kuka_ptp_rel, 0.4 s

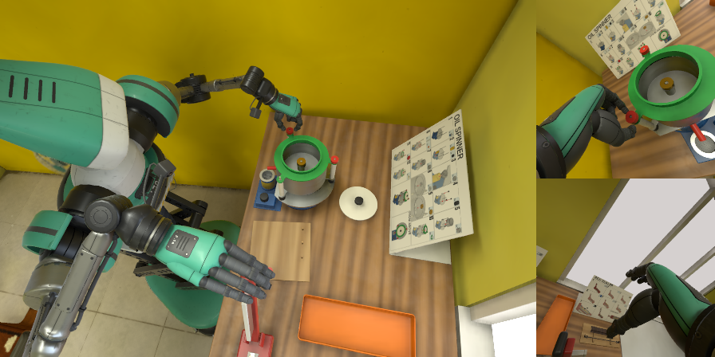R joints 133 63 -80 123 -113 93 -116, 452 -219 571, 49 -9 -87, 85 -15 50, 96, tips 15 -12 123, 21 106 124, 4 106 125, -13 107 122, -28 104 102. L joints 3 51 17 132 47 -92 27, 420 348 232, 0 0 -100, -99 -11 0, 14, tips 16 -27 124, 15 -68 125, 7 -44 66, -10 -42 57, -22 -41 51. Torso joints 288. Base. Camera 574 -343 1129, -18 47 -86, 97 21 -8

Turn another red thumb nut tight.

R: PTP_REL {A1 -0.08, A2 0.08, A3 -0.05, A4 -0.07, A5 -0.05, A6 -0.13, A7 -0.09}
L: PTP_REL {A1 -2.47, A2 -0.84, A3 2.22, A4 2.84, A5 -0.11, A6 -1.28, A7 0.34}
L: GRIP(14.6)
L: SET_thumb({thumb_x -0.8, thumb_y 0.8, thumb_z 1.0})
L: SET_middle({middle_x 0.0, middle_y 1.0, middle_z 3.5})
L: SET_ring({ring_x 0.1, ring_y 2.3, ring_z 4.8})
L: SET_little({little_x 0.6, little_y 0.8, little_z 4.8})
